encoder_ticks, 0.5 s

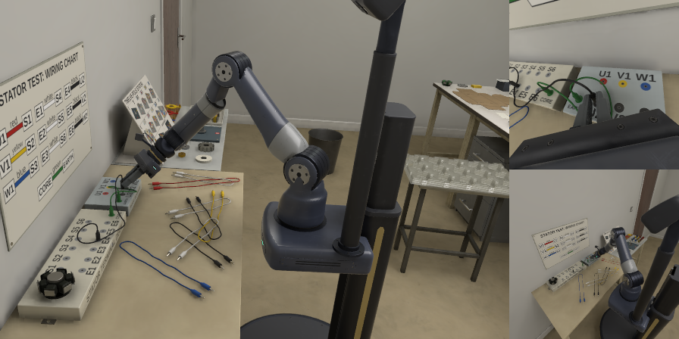R joints 29 52 85 83 41 -122, 633 -148 83, 70 36 -61, 45 -89 0, 11. Torso joints 508. Base. Camera 274 1225 794, -4 -91 -42, -100 2 7
2375,2644,3019,2989,2516,658,11,508,0,0,2048

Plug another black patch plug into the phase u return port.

2372,2646,3020,2994,2514,654,0,508,0,0,2048
